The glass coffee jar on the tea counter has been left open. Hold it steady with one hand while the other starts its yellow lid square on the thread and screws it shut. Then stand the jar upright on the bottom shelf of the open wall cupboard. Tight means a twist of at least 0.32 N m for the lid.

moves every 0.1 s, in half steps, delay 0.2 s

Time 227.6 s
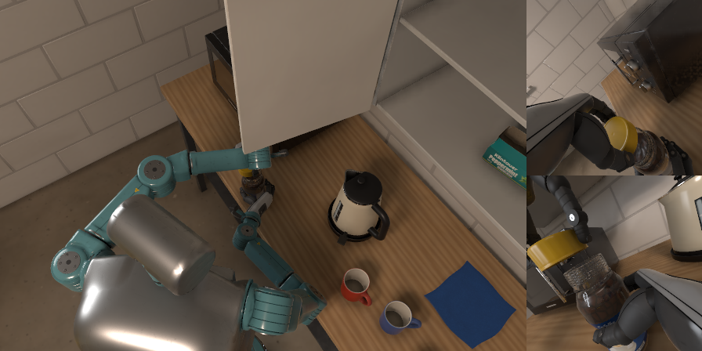C559 R487854450465535587593500538064t515507625i520585625m504587625e526840343 L486822450500600499552500415059t515491624i521418625m504417625e430770408

L502516499
L502516499
L502512499
L500506500
hold
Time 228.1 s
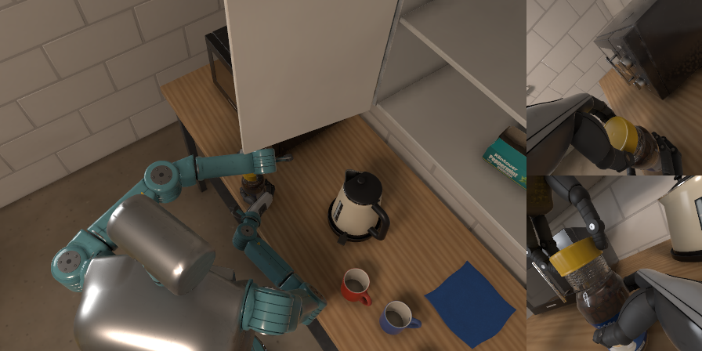C559 R487854450465535587593500538064t515507625i520585625m504587625e526840343 L488827449500600499552500414059t515491624i521418625m504417625e431772407

L500502500
hold
L500500500
hold
L500502500t502477497i499514499m501509498
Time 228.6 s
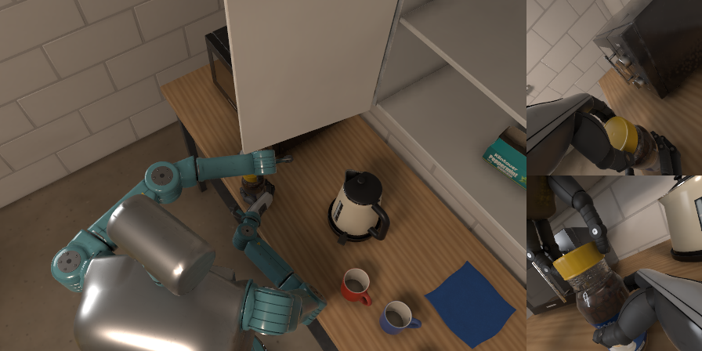C559 R487854450465535587593500538064t515507625i520585625m504587625e526840343 L488827449500600500552500414059t515491624i521418625m504417625e431773407

L500510500t503467494i499520497m501512497
L500514500i499521497
L500514500t502466493i499522496m500513497
L502512499
L502510499
L500506500500508500500
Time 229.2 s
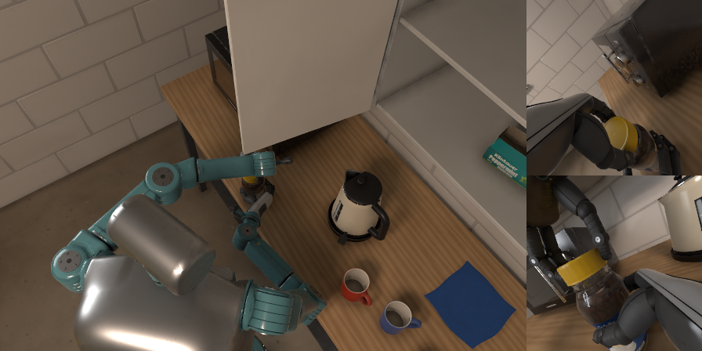C559 R487854450465535587593500538064t515507625i520585625m504587625e526840343 L488830449500600500552500415057t516490624i521418625m504418625e431774407

L500502497500522500500e474504519
L499502498500542500500e453510534
L500502500500562500500
L500504500499574498500e425510544
L499502498499576498500e422518538
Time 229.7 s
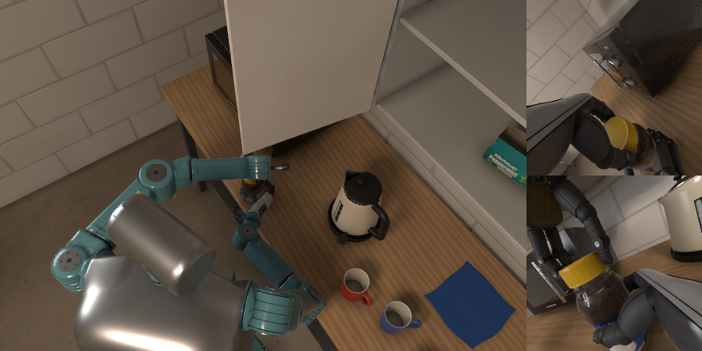C559 R487854450465535587593500538064t515507625i520585625m504587625e526840343 L488831449500600500526500403057t517490624i520418625m504418625e423775413

L499502498500576500500
L500502500500578500500
Ri501479498m499488498 L498502501500578500500t500467493
L498502501500578500500
L498502501500576500500
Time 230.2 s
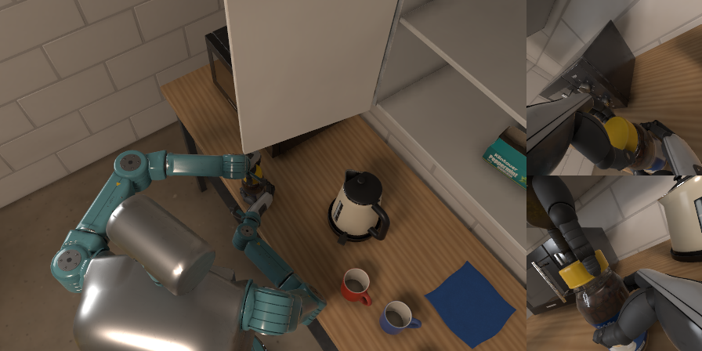C559 R487854450465535587593500538064t515507625i521585625m504587625e526839343 L488831449500600500458500409057t517490624i520419625m504418625e404777421

L498502501499576498500
L497502503499568498500
L498502504500554500500
L500502503500534500500t499483498i500511499m501506499
L500502503502516499500t499500500i500501500m500501500
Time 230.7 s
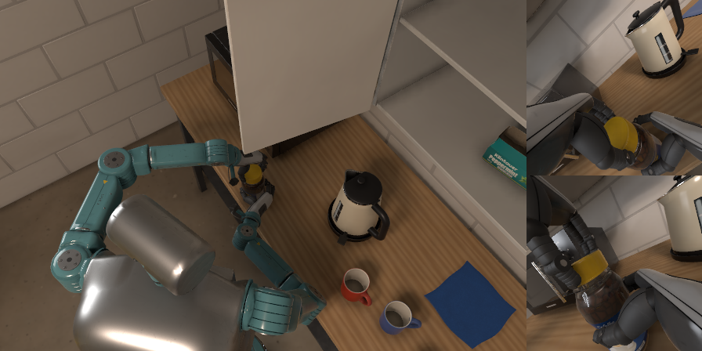C559 R487854450465535587593500537064t515507625i522586625m504587625e526839343 L488831449500600500413500451057t517490624i520419625m504418625e396778423

Lt500501500i500499500m500499500
L498502501500500500500t500501500i500498500m500498500
Lt499500500i500498500m500497500
L498500501t499501500i500497500m500497500
Lt499507500i500491500m500492500
Lt498508500i500491500m500492500
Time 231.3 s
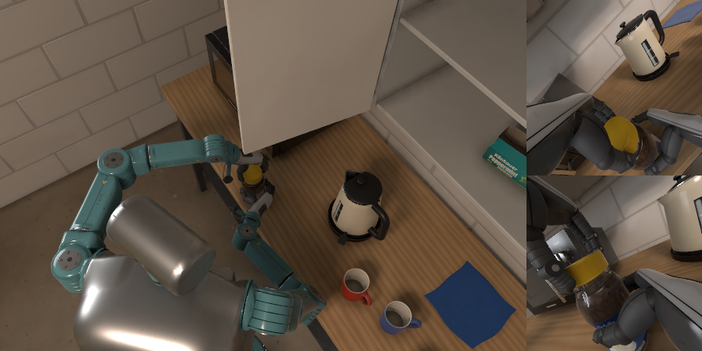C559 R487854450465535587593500537064t515507625i522586625m504587625e526839343 L488831449500600500410500457063t517494624i521416625m504416625e395778423

Lt499505500i500495500
Lt499500500
L500500500500488500500
L500500500500466500500
L502500499498438501500e519500498
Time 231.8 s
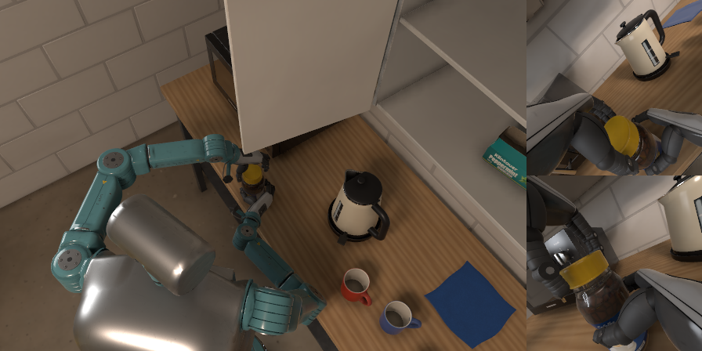C559 R487854450465535587593500538064t515507625i522586625m504587625e526839343 L488831449500600500410500456077t515500624i521408625m504408625e395778423

L502500499498410501500
L502500499500392500500e561504486
L503498500503386500500
L503500500501384502500
L500500500501384502500
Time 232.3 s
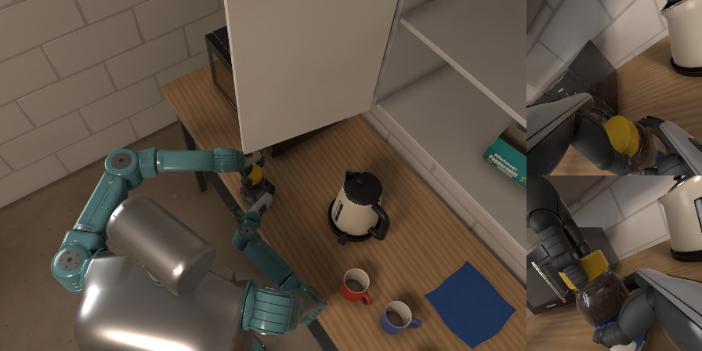C559 R487854450465535587593500538064t515507625i522586625m504587625e526840343 L488831449500600499462499408077t515499624i521408625m504407625e407778420

L499500498501398502500
L500500497501420502500
L500502497500448503500
hold
L499500498500496500500
